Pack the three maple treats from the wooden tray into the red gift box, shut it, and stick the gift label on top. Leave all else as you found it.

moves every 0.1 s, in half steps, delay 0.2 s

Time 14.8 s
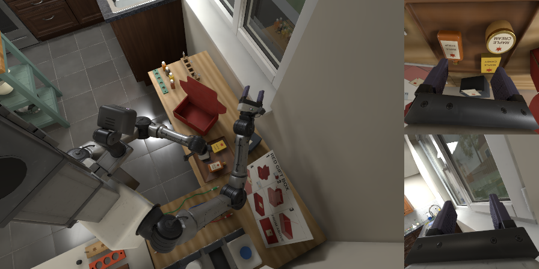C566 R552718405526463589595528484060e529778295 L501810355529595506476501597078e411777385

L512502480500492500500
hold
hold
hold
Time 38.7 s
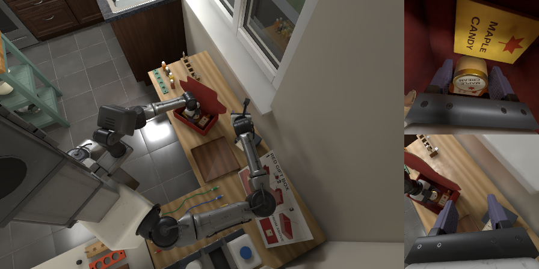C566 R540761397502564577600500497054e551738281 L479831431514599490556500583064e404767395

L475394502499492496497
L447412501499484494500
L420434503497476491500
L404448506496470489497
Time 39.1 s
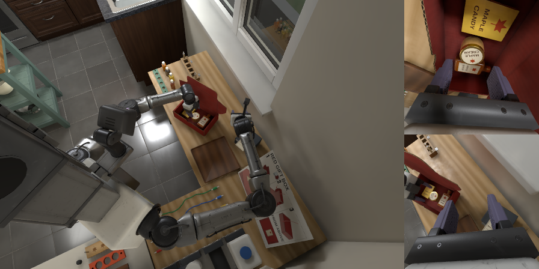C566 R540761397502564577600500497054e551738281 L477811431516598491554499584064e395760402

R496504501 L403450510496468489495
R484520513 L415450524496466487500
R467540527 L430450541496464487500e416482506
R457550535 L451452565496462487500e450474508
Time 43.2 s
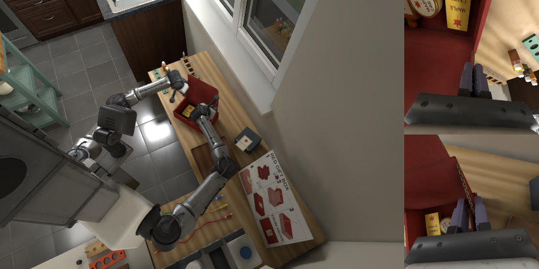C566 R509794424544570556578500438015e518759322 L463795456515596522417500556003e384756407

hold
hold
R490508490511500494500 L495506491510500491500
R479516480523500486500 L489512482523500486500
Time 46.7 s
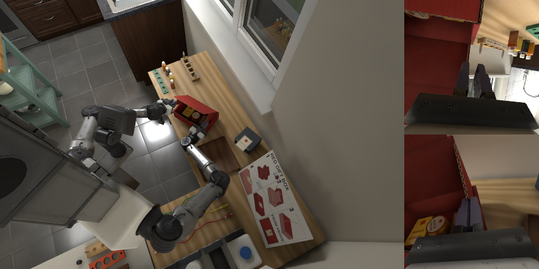C566 R499812411562502578578507438002e512782311 L447798440550555567421496562013e344771400

L476450520500528524500
L479452517500528524503
L482454513502528525500
L486456508502528525507
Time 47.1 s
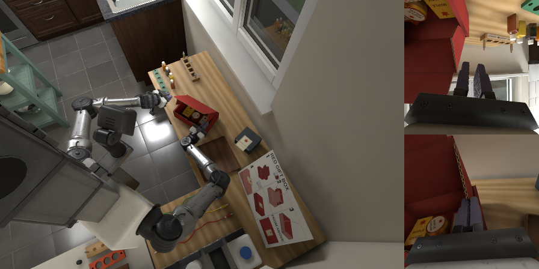C566 R499812411562502578578507438002e512782311 L442788444552564557437483576013e338758404

L491456505500528524500
L496458499500528524507
L501460496500528524500e510460512
L507462493500528524505e520462514
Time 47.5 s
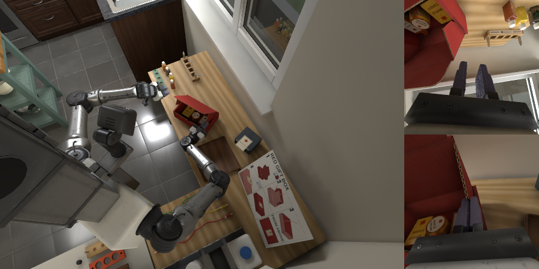C566 R499812411562502578578507438002e512782311 L440779446551572547458473587023e336748406

L515464492500528524500e530464515
L526474488502528525506
L541482485502528525500
L556492481500528524506
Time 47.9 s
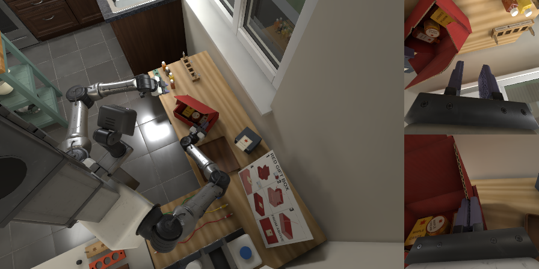C566 R499812411562502578578507438002e512782311 L442771444546581538481467593034e340740409

L568500479500528524500
L575504476500528522506
L577504475502528523500
L579504477502528525506
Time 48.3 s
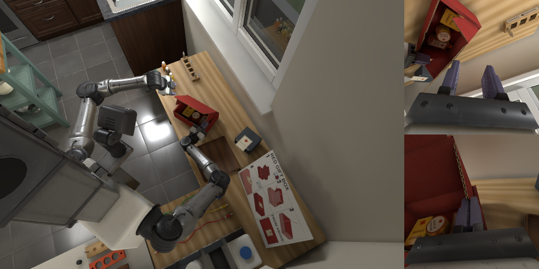C566 R499812411562502578578507438002e512782311 L454770440538588530506466594046e354737412

L577506477502526525500
L577504477500526524506
L577504477500528524500
L573510478502528523504e595482480
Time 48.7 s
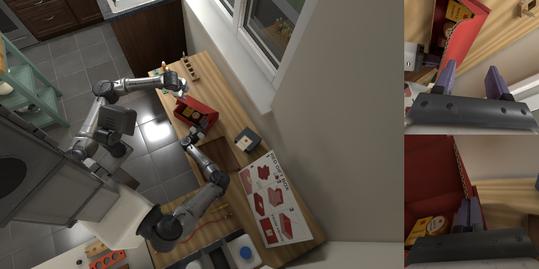C566 R499812411562502578578507438002e512782311 L470771435527593524531468590058e374735413

L562526480502528523500
L541528487501520518500
L519516493
hold
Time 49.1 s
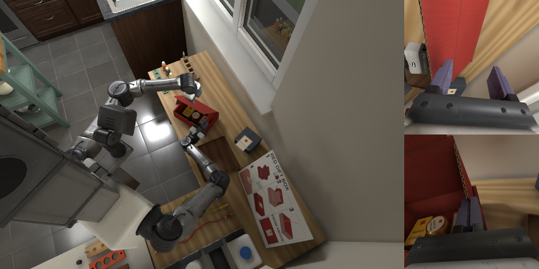C566 R499812411562502578578507438002e512782311 L484774431515597520553475581064e395732409

hold
hold
L490514486498500502500
L480528472495500503500
L477538468491500507500
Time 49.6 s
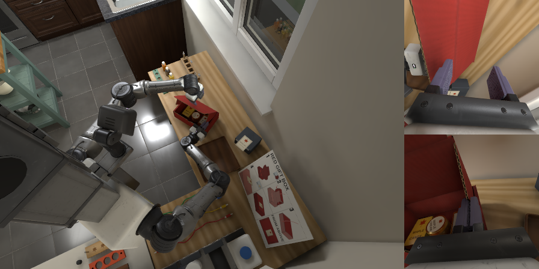C566 R499812411562502578578507438002e512782311 L485775431514597520555476580064e399733407

L480538472486500508500
L485542479484500509500
L487546482486500510500
L492550488486500512500
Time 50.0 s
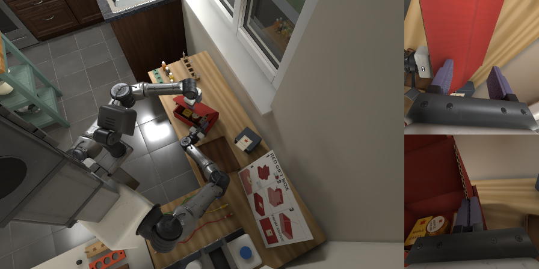C566 R498812411562501579578507438002e512782311 L482781426510598515555482581062e396736408

L495552493486500512496
L500550500484500509500
R504504499 L503550505486500508487
L507542509498500502500
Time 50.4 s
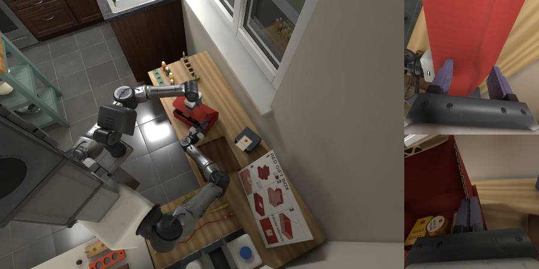C566 R498812411562501579579507438002e512782311 L481789424503600505556494583063e399740406

L507532509511500494478
L506520511521500485500e480504509
L505518509525500482500e469500513
L505518507527500482500e468504511
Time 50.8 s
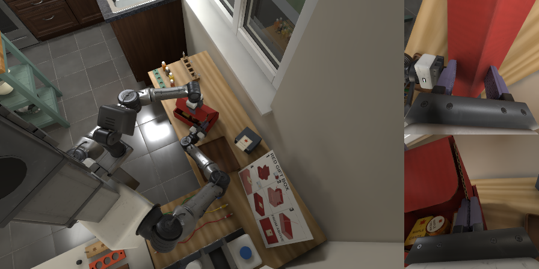C566 R499812411562502579578507438002e512782311 L482796426502600503556496583048e402744404

L505514507525500484500
L503510505516500489500
hold
L502504502
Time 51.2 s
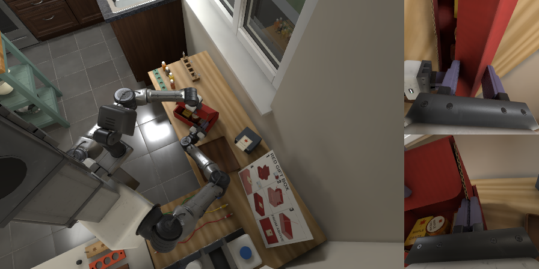C566 R499812411562502579578507438002e512782311 L483798428514597521554475580042e396744407

hold
R503504496502502500510
R503504496502502500508
hold
hold
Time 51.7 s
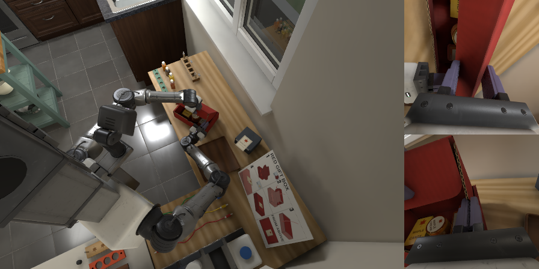C566 R499812411562502578578507438002e512782311 L483798428516596523554472580042e396744407

R503506496
hold
hold
R503504492498500500500
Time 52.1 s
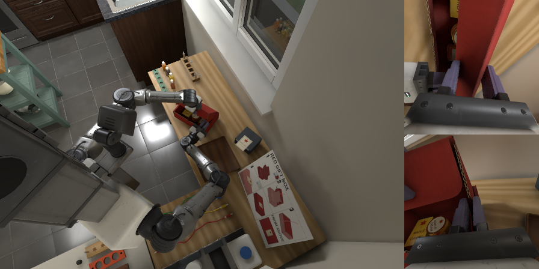C566 R499812411562501578578507438010e512782311 L483798428516596523554472580042e396744407

R503504482498500500504 L500504500502500498500
R492504450494500497500 L496512497509500493500
R483502422490500490507 L493520493516500489500
R498498427481498483500e543490465 L490526488520500487500
R521494449474498475503 L490528488522500488500
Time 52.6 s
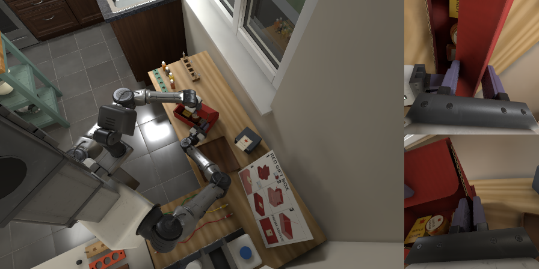C566 R498812407562502578578506438010e514783308 L483798428518595526553469579042e394744407

R536488468472498473500 L493526491523500486500
R535492471474500473500 L493526493518500487500
R523496482483500483500 L495520495512500492500
hold
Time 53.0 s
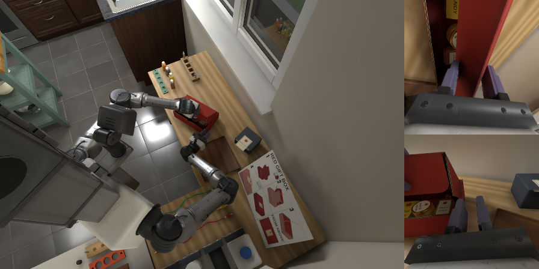C566 R500811395562505579578484440020e523780302 L482803425527588540549452573042e389748408

R502498500
hold
R502500498498500498503 L500506502500500500500
R514498488490500488500 L498512500507500495500
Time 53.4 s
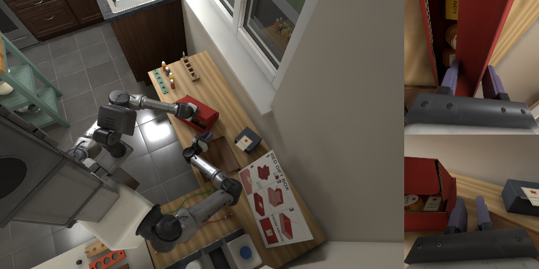C566 R503810392562506578577473442020e526777300 L481805424530584544547447570043e387749408

R528494476479498478506 L497522495516500491500
R538492468472498473500 L495528495520500487500
R538494468470498473503 L495528495516500489505
R536492470472498473500 L495522495500500500500
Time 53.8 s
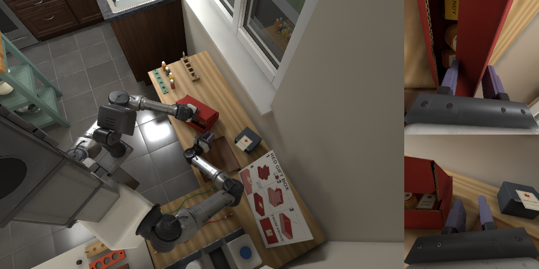C566 R506810390562507578574463444026e529775299 L481806424533581549545441567043e386751408

R536492470472498473503e531462485 L495516493482498513510
R538492470472498471500 L495512493470498519500
R538492470472498471503 L493512491468500521500
R536494470472498473500 L493512491468500521500
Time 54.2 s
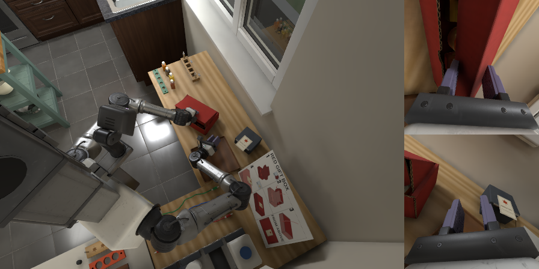C566 R514808383563511577565439456032e536768294 L479810422534580550545440566044e385754407

R536494468472498473500 L494512489470500521500
R538492468472498473500 L493512491470500521500e525492496
R538492470470500473505 L495514493470500521500e525492494
R536492470470500473500 L495518493468500519500
